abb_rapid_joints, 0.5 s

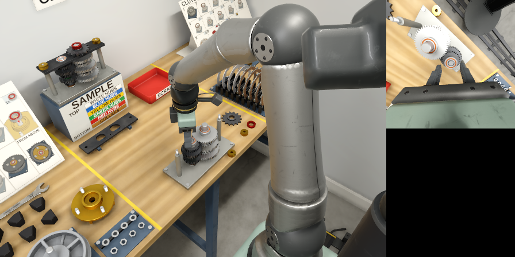R joints 26 14 12 120 -4 47 -58, 439 -108 133, 0 0 -100, -72 69 0, 45. Torso joints 547. Base. Camera -32 361 816, 49 -52 -70, -75 -66 -3
MoveAbsJ [26.3,14.0,12.4,119.9,-4.0,46.6,-57.5], vmax, fine, tool0;
g_MoveTo 45.2;
Set_torso [546.6];
Set_base [0.0,0.0,0.0];

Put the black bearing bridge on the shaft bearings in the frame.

MoveAbsJ [22.6,23.7,17.5,103.2,-8.5,54.4,-59.7], vmax, fine, tool0;
g_MoveTo 72.2;
